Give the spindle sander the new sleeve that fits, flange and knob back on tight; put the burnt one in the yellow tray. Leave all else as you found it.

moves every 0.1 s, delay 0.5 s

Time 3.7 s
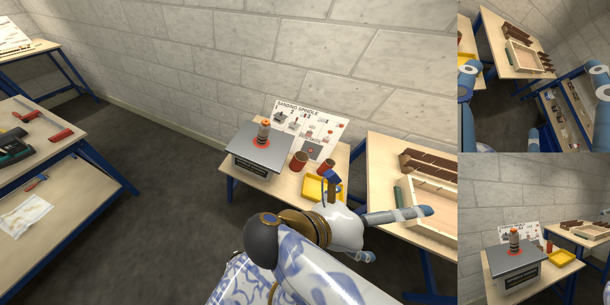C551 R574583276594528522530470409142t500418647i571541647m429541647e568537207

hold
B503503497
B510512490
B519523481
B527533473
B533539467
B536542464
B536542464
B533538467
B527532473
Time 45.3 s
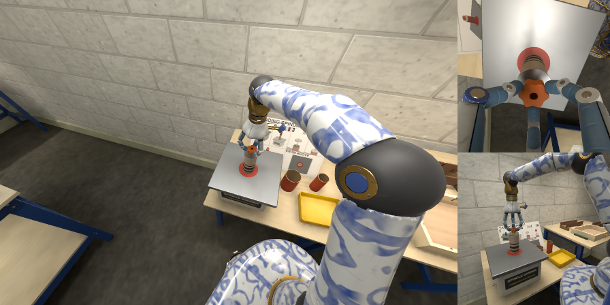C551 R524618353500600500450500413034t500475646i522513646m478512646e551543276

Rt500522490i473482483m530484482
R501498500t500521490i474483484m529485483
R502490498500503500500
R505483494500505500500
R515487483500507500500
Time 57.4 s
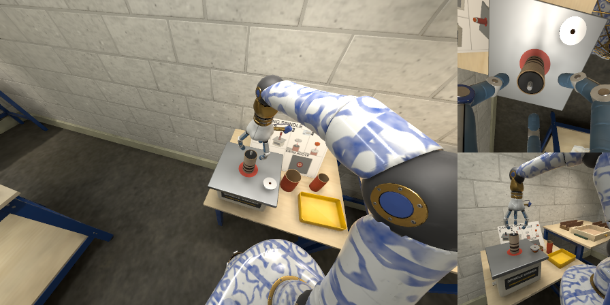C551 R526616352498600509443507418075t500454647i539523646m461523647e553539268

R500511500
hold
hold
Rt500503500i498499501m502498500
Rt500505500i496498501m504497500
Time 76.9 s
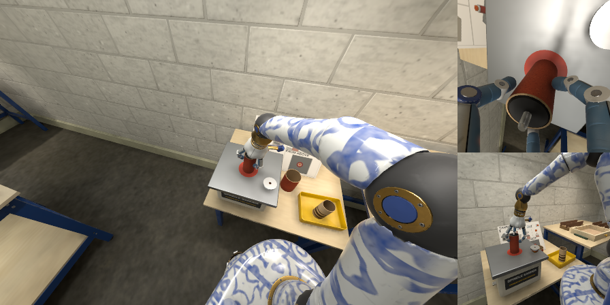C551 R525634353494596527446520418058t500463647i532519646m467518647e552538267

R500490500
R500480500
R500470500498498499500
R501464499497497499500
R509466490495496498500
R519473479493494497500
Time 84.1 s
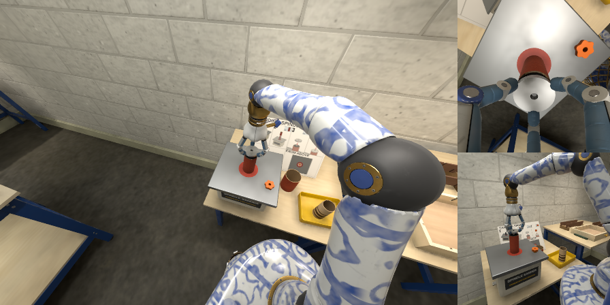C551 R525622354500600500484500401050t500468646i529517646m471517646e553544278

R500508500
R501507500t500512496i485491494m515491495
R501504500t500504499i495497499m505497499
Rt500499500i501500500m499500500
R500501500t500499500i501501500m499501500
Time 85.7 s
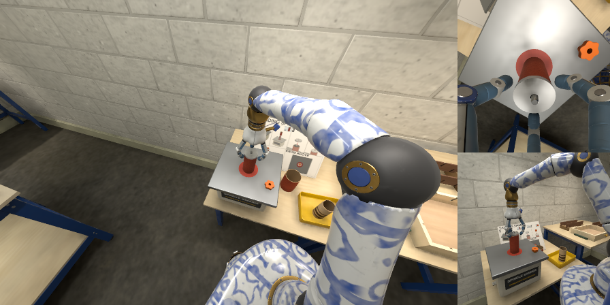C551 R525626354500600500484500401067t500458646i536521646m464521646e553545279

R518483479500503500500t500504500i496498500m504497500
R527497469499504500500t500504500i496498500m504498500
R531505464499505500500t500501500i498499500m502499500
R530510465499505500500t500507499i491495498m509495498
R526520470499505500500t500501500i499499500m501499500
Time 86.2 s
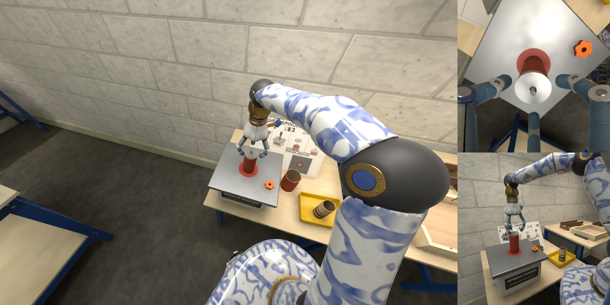C551 R525619353500600501483501401067t500459646i536520646m464521646e553543276

R520531477500505500500t500507499i492495498m508495498
R512538486500504500500t500499501i503502501m497502501
R506539493499503499500
R502532498499503499500t500497501
R500522500500502500500
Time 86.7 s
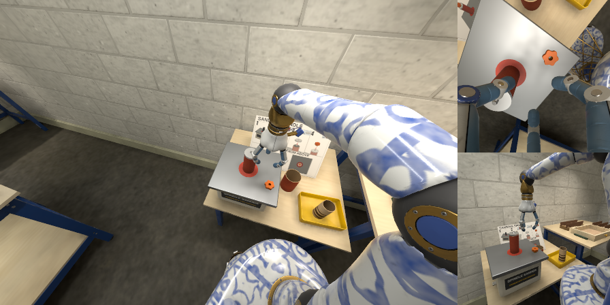C551 R539618337500600501476501403055t500464646i531518646m469518646e555535259

R500510500
hold
hold
hold
R500508499500502500500t500502500i498499500m502499500
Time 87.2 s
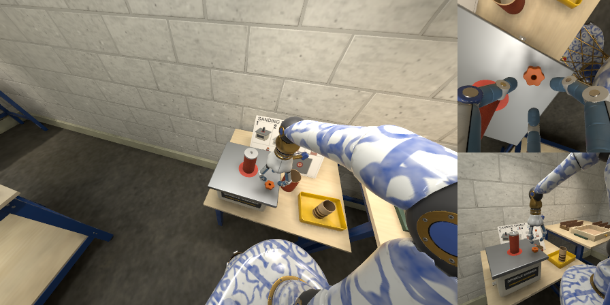C551 R546637330500600500468500405053t500466647i530517646m470517646e556535259

R500516499500504500500t500506499i493496499m507496499
R500519500500504500500t500502500i498499500m502499500
R500520500500503500500t500499500i501500500m499500500
R500517500
R500513500
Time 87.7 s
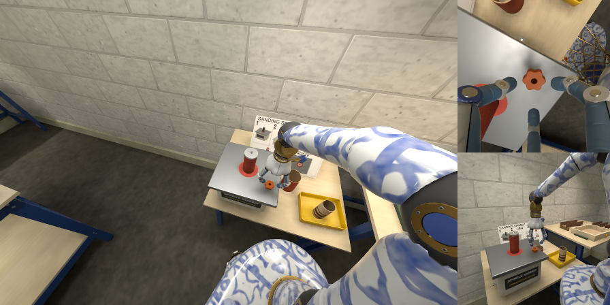C551 R546640330500600500467500405054t500465647i530518646m470518646e557536260

R500507500
hold
R500500499
Rt500502500i498499500m502499500
Rt500508500i493496500m507496500
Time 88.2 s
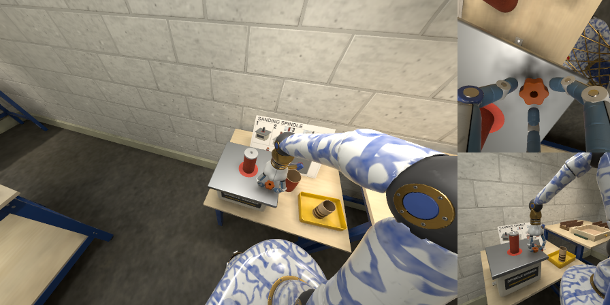C551 R545650330500600500462500407051t500467646i529516646m471516646e558538265

Rt500512500i490495500m510495500
Rt500505500i496498500m504498500
Rt500508497i490494496m510494496
Rt500519490i476486486m524486486
Rt500529483i464479474m536479474
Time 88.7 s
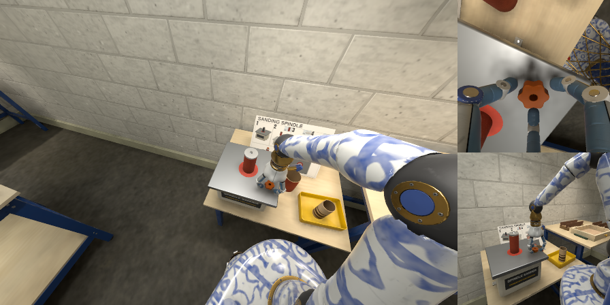C551 R545651330500600500463500407050t500467646i529516646m471516646e558539266

Rt500529483i463479473m537479473
Rt500528484m536480474
Rt500527485i464480474
hold
hold
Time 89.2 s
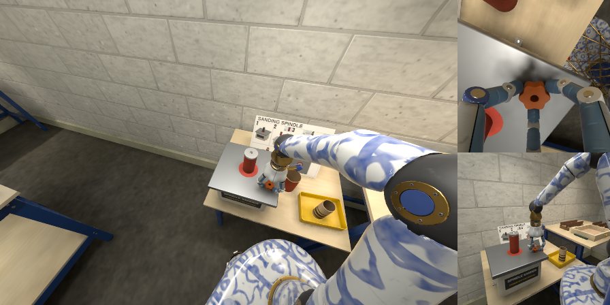C551 R545651330500600500463500407035t500476645i523513646m477513646e558539266

R500491500
R500481500500498500500
R500469500500496500500
R500460500500495500500
R499453501500494500500
R498451503500493500500
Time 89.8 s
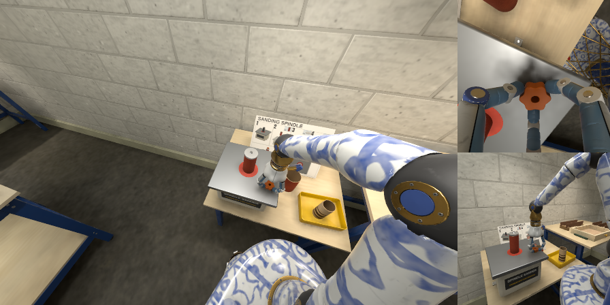C551 R545651330500600500463500407034t500477645i523513645m477513645e558539266

R493453509500491500500
R486458516499490500500
R477470525499490500500
R471484533499491500500
R469496536500492500500e497515540
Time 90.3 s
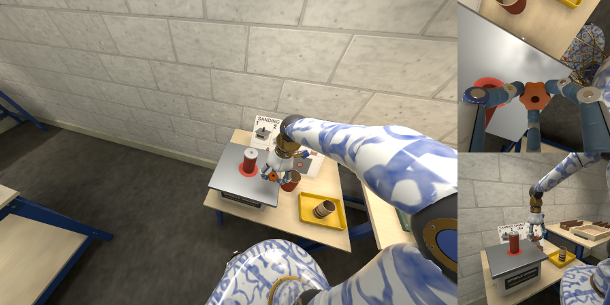C551 R545630330500600501471501404034t500477645i523513645m477513645e556535257

R470503534500493500500
R476504527500495500500i463481474m537480474
R484504519501497500500
R491503510
hold
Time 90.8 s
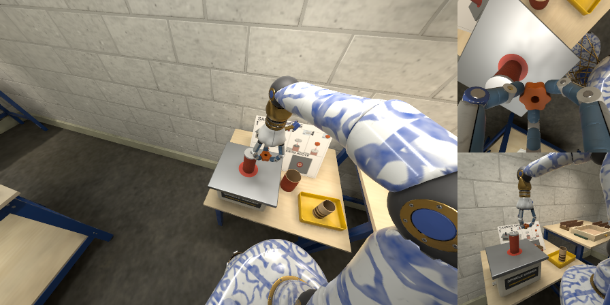C551 R534613343500600500488500401034t500477645i523513645m477513645e555537263

hold
hold
R501505501
R501510502
R501510502
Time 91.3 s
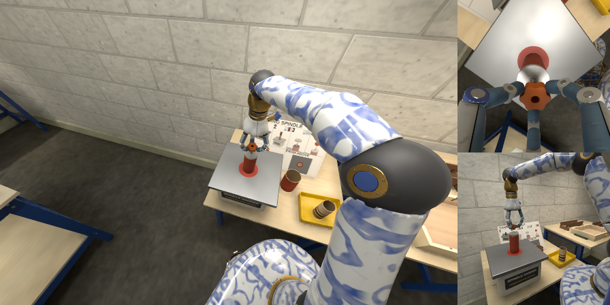C551 R524615353500600500495500400034t500477645i522513645m477513645e553544277

R500506501
R500505500
R500505500t500526486m538481473
R500503500
hold
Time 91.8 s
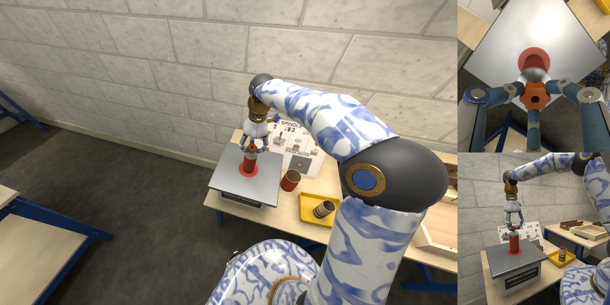C551 R525618354500600500495500400034t500477645i522513645m477513645e553544278

hold
R501502500500522500500
R501502500500545500500
R501502499500553500500
R501502499501554500500i461483473m536480474
R501502499500554500500
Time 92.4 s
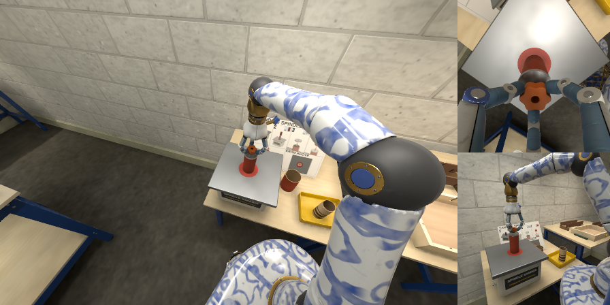C551 R524620354500600500495500400034t500477645i523513645m477513645e553545278

R501502499500555500500
R501502499500554500500
R500501498500553500500
R500502498500554500500
R500502498500555500500i461484474m536479474
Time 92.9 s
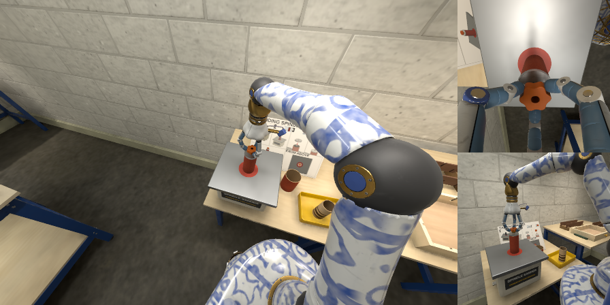C551 R525620354500600501422500438034t500477645i523511645m478514645e550544277

R499501499499554500500
R499501499499554500500
R499502499500554500500
R499502499500554500500e488500498
R499501500499555500500
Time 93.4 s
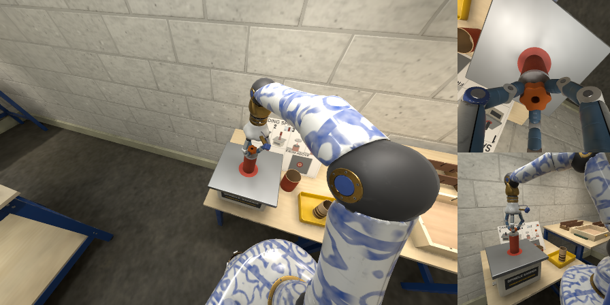C551 R525620353500600501406499535034t500477645i523512645m478514645e546543275

R498501500499555500500t500525487i460484473m536479474
R499502500500554500500
R499502501500553500500
R499501501499554500500
R499501501499555500500
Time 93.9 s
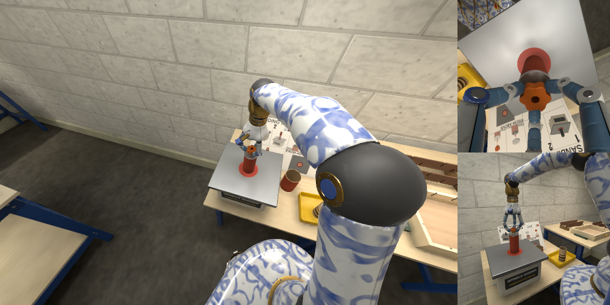C551 R524620353500600501483499598034t500477645i523512645m478514645e542542274

R499501501500554500500
R500501501500553500500
R500501501500554500500
R500501501500554500500
R500501501500554500500
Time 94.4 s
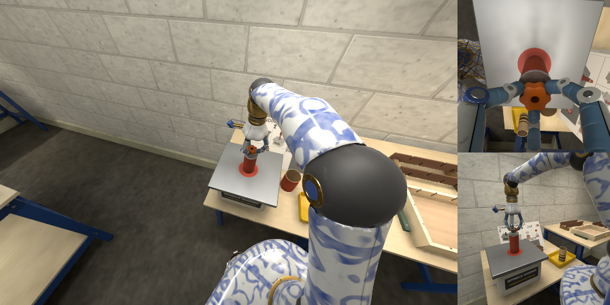C551 R524620353500600500576500565034t500477645i522512645m478513645e538543274

R500501501500550500500
R501501501500531500500
R500501501500511501500i460485473
hold
hold
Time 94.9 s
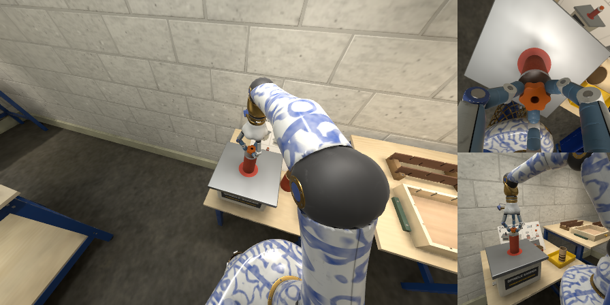C551 R524620354500600500595500468034t500477645i522513645m477513645e534543273

Rt500513495i478491490m521489490
R500501500t500499500i501498500m502501500
Ri502498500m501503500
Rt500498500i503498500m501503500
Rt500499500i502499500m500502500
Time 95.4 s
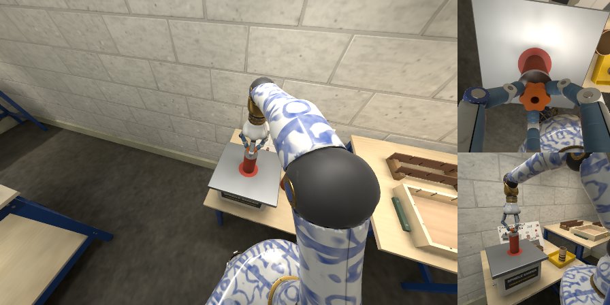C551 R524620354500600500576500436034t500477645i521514645m476512645e532544273

Rt500498500i502500500m500502500
hold
Ri501500500
R500500500500488500500
R500500500500467500500
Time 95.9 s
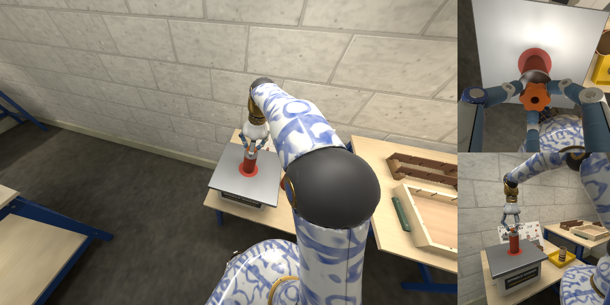C551 R524620354500600500576500436039t500475645i524515645m474514646e532544273

R501499500500452500500
R500499500501448500500e504499500
R500499500501448500500
R500499499500448500500
R501499500500448500500
R500500500500447500500
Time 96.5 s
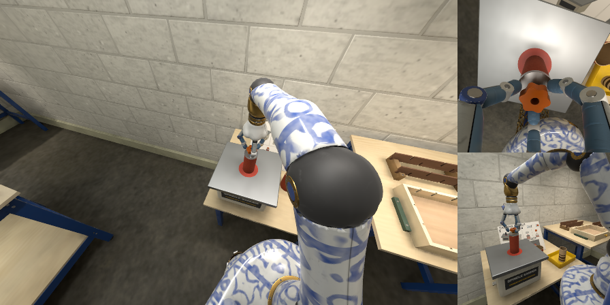C551 R524621354500600500590500456042t500473645i525515645m474515646e533544274

R500500499500448500500m501499500
R501499499500448500500
R501499500500448500500t500501499
R500499500500448500500
R500500500500448500500t500502499
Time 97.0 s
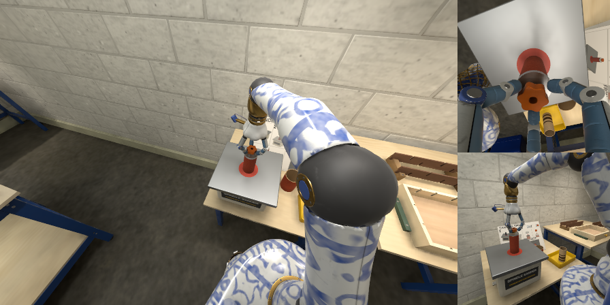C551 R524620354500600500585500552042t500473645i525515645m474515646e536543274

R501500500500448500500
R501499500500448500500
R501499500500448500500
R500500500500448500500t500503500
R500500500500448500500
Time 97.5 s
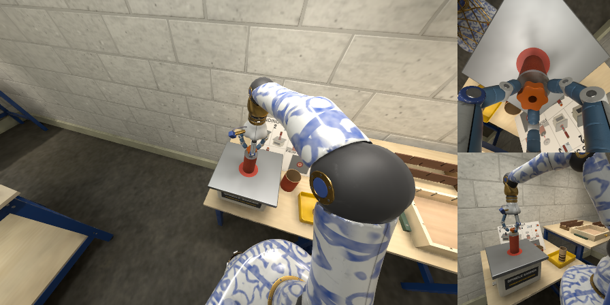C551 R524620354500600500501500600042t500472645i525515645m474515646e541543274

R500499500500447500500
R500499501500447500500t500502499
R500500501500448500500
R500500500500448500500e504500501
R499499499500448500500
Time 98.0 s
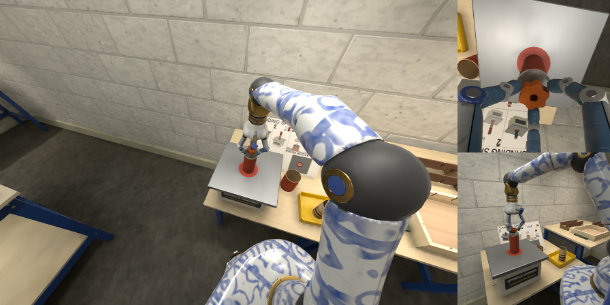C551 R524620353500600500416500554041t500473645i525515645m475515646e545543275

R499499499500448500500
R500500500500448500500
R500500500500448500500
R500500499500459500500
R500499499500481500500
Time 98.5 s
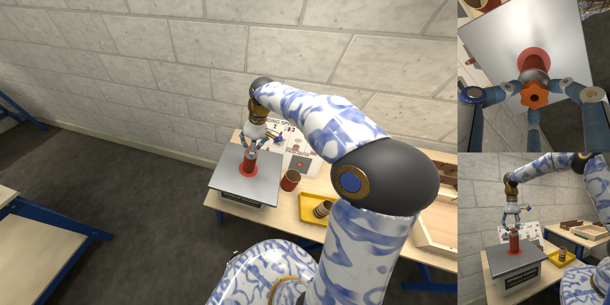C551 R524620354500600500410500456041t500473645i525515645m475515646e549543276

hold
hold
Rt500496502i498498501m503499501
Ri493496501
Ri498498501
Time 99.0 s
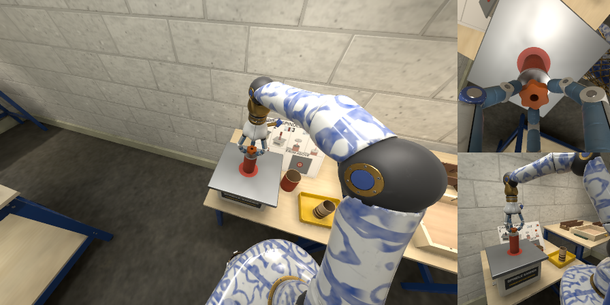C551 R525620353500600500482500402041t500473645i525515645m475514646e553544277

Ri501501500m504498500
Rt500501500i498499499m501499500
Rt500509497i487493495m511493495
Rt500521492i474485487m524486487
Rt500530485i463479474m535480474
